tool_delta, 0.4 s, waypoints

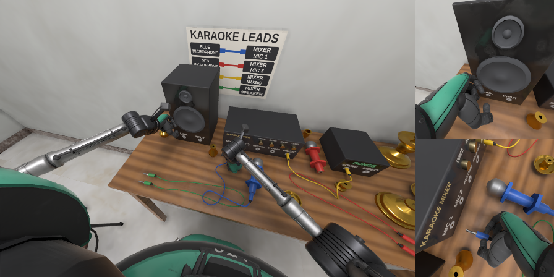R 84 558 373, -42 72 55, 76 61 -21, 3, tips 18 33 106, 18 58 108, 7 45 63, -10 43 56, -22 41 51. L -142 438 444, 50 85 15, 28 0 -96, 14, tips 17 -26 106, 17 -67 107, 6 -44 74, -10 -40 66, -21 -39 60. Base. Head 14 45. Camera 594, -1 74 67, 100 1 0

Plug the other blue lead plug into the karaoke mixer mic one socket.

R522502518499498502497t500504498i501493497m500500500r500500500l501500500 L500500500t500500500i500500500m500500500r500500499l500500500
